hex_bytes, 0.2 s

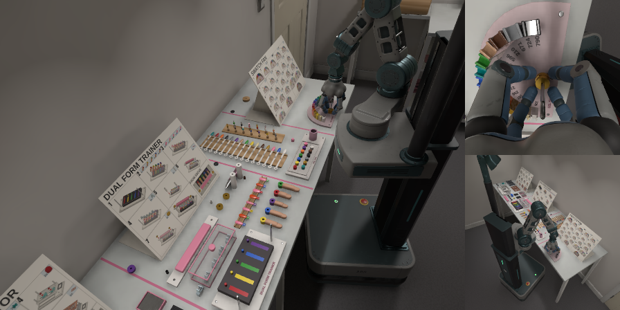R 390 910 1258, 0 100 0, 37 0 -93, 34, tips 0 -27 157, 27 0 157, 0 26 157, -26 0 157. Base. Camera 1721, -7 68 73, 99 10 0

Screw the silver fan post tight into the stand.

80380C80D800800800D608008198007E18008008007E78008228007FF800800800
